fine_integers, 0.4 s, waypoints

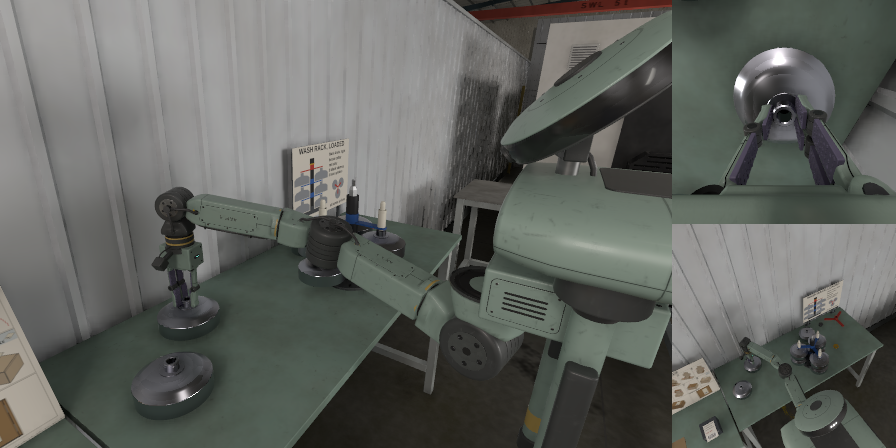R 900 98 74, 0 0 -100, 97 24 0, 28. Base. Camera 164 604 568, 49 -81 -33, -85 -52 2
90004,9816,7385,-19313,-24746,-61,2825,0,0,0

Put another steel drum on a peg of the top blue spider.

86505,8843,10794,-20338,-26584,-5467,1547,5,0,0
